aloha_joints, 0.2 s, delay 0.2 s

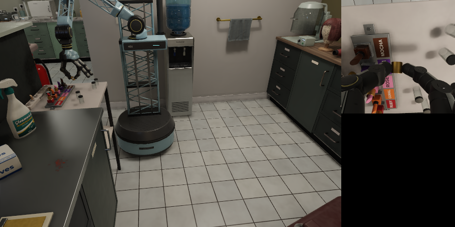R joints 89 50 57 113 -56 44 -84, 500 -438 956, 11 0 -99, 12 99 1, 17, tips 0 -23 176, 30 114 166, 0 17 178, -30 113 166. Torso joints 562. Base. Camera 2019 52 1486, -86 9 -50, 12 99 -2
[1.560, 0.868, 0.996, 1.977, -0.977, 0.774, -1.466, 0.11, 0.000, -0.023, 0.176, 0.030, 0.114, 0.166, 0.000, 0.017, 0.178, -0.030, 0.113, 0.166, 0.562, 0.000, 0.000, 0.000]

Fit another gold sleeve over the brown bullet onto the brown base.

[1.752, 0.873, 1.036, 2.087, -1.087, 0.454, -1.477, 0.09, 0.000, -0.022, 0.176, 0.030, 0.119, 0.162, 0.000, 0.015, 0.177, -0.030, 0.120, 0.161, 0.561, 0.000, 0.000, 0.000]
